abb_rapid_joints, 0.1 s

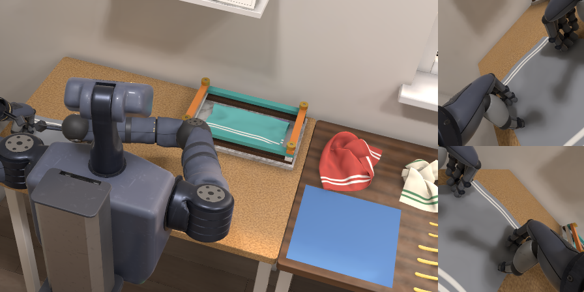R joints 77 -19 -94 90 -141 94 -86, 391 236 795, 3 0 -100, 98 22 3, 34, tips 16 4 124, 21 55 125, 4 51 125, -13 47 122, -28 52 110. L joints 85 105 -101 125 74 -37 11, 395 422 796, 4 0 -100, -97 24 -4, 35, tips 16 1 124, 21 -49 125, 4 -49 126, -13 -48 122, -28 -52 110. Torso joints 560. Base. Camera -839 -428 2144, 71 15 -69, 28 -96 8
T_ROB_R: MoveAbsJ [76.9,-18.6,-93.8,89.5,-140.7,94.2,-85.6], vmax, fine, tool0;
T_ROB_R: g_MoveTo 34.2;
T_ROB_R: Set_thumb [16.4,3.8,124.2];
T_ROB_R: Set_index [21.0,54.9,125.4];
T_ROB_R: Set_middle [4.1,51.2,125.5];
T_ROB_R: Set_ring [-12.7,47.3,122.0];
T_ROB_R: Set_little [-28.0,51.8,109.6];
T_ROB_L: MoveAbsJ [85.3,105.3,-101.3,124.8,74.3,-37.4,11.0], vmax, fine, tool0;
T_ROB_L: g_MoveTo 34.9;
T_ROB_L: Set_thumb [15.9,0.6,124.2];
T_ROB_L: Set_index [20.9,-49.1,125.2];
T_ROB_L: Set_middle [3.6,-49.4,125.9];
T_ROB_L: Set_ring [-12.7,-47.9,122.1];
T_ROB_L: Set_little [-28.0,-52.2,109.6];
Set_torso [559.5];
Set_base [0.0,0.0,0.0];

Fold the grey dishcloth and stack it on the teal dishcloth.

T_ROB_R: MoveAbsJ [76.9,-18.5,-94.3,89.2,-141.2,93.8,-85.6], vmax, fine, tool0;
T_ROB_R: g_MoveTo 15.4;
T_ROB_R: Set_thumb [15.1,9.4,124.1];
T_ROB_R: Set_index [21.0,49.9,125.4];
T_ROB_R: Set_middle [4.1,47.5,125.4];
T_ROB_R: Set_ring [-12.6,47.4,121.6];
T_ROB_R: Set_little [-27.6,48.5,109.5];
T_ROB_L: MoveAbsJ [85.1,105.1,-101.9,124.3,74.2,-36.5,10.8], vmax, fine, tool0;
T_ROB_L: g_MoveTo 11.7;
T_ROB_L: Set_thumb [16.5,-24.3,123.2];
T_ROB_L: Set_index [19.9,-39.8,121.2];
T_ROB_L: Set_middle [4.7,-44.6,122.3];
T_ROB_L: Set_ring [-12.6,-47.4,122.0];
T_ROB_L: Set_little [-27.8,-48.9,109.5];
Set_base [0.1,0.0,0.0];
